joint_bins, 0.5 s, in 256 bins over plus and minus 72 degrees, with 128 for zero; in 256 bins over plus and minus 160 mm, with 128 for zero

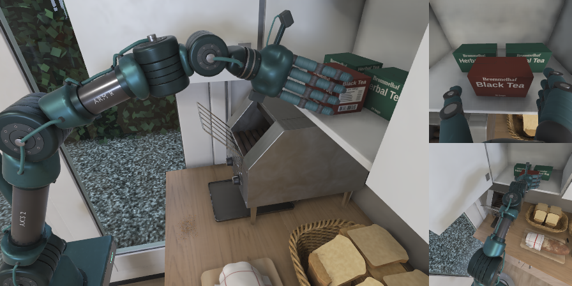R joints 1 20 59 -4 30 91, 785 4 1429, 94 4 -33, 4 -100 -1, 126, tips 0 -83 140, 35 81 142, 12 82 142, -12 81 142, -35 82 142. Camera 497 -466 1606, 11 83 -54, 99 -16 -5

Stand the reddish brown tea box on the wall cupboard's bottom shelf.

129 100 160 127 124 128 255 128 128 128 128 128 128 128 128 128 128 128 128 128 128 128
